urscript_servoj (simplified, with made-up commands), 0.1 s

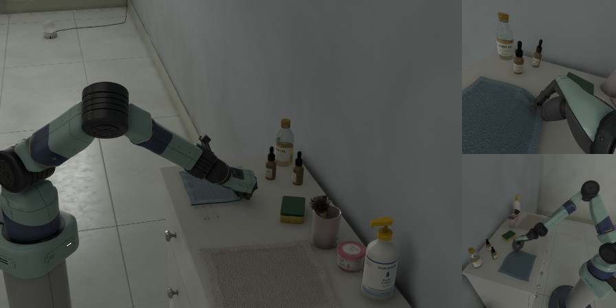R joints 4 54 54 108 44 -11 -58, 418 429 797, -18 39 -90, 78 62 11, 0, tips 17 41 124, 25 45 124, 9 54 125, -10 43 56, -22 42 51. Camera 1217 -1029 1788, -44 77 -46, 86 50 1
servoj([0.0700, 0.9353, 0.9405, 1.8872, 0.7643, -0.2000, -1.0097])
rq_move(255)
set_thumb([0.017, 0.041, 0.124])
set_index([0.025, 0.045, 0.124])
set_middle([0.009, 0.054, 0.125])
set_ring([-0.010, 0.043, 0.056])
set_little([-0.022, 0.042, 0.051])

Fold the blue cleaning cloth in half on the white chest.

servoj([-0.0015, 0.8644, 0.8585, 1.8774, 0.8318, -0.1530, -1.0146])
set_thumb([0.019, 0.069, 0.111])
set_index([0.019, 0.035, 0.119])
set_middle([0.006, 0.041, 0.118])
set_ring([-0.010, 0.043, 0.055])
set_little([-0.021, 0.041, 0.051])
